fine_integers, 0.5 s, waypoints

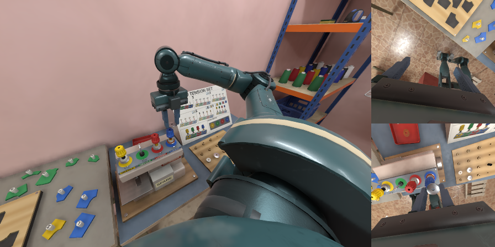R 355 -320 1068, -1 0 -100, -34 -94 0, 31. L 323 329 1112, 0 0 -100, 0 -100 0, 110. Base. Head -51 37. Camera 84 -68 1340, 50 -62 -60, -78 -63 0
35458,-32050,106767,-30904,5479,94,3087,32310,32931,111174,-31403,-6,-15,11000,0,0,0,-8898,6467

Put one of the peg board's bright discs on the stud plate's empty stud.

39776,-20934,105780,-30866,5479,70,2495,32312,32949,111175,-31413,-7,-13,11000,0,1,0,-8875,6469
